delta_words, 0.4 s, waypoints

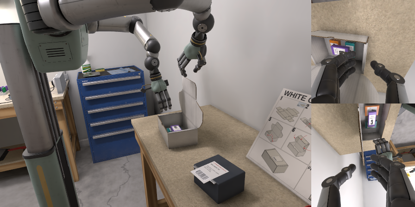R 141 179 947, -14 82 55, -98 -3 -20, 35, tips 0 -27 145, 23 26 147, 0 26 146, -23 26 147. L 17 382 1049, 20 97 -11, -20 15 97, 35, tips 0 27 145, 23 -26 146, 0 -26 147, -23 -26 146. Base. Camera 1367, -2 33 95, 100 7 0

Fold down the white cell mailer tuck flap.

R right 6 down 5 away 5 tipaway 0 open 1t500500500i500500500m500500500r500501500 L left 1 down 12 near 4 tipaway 1 open 1t500500500i500500500m500500500r500500500 B500500500
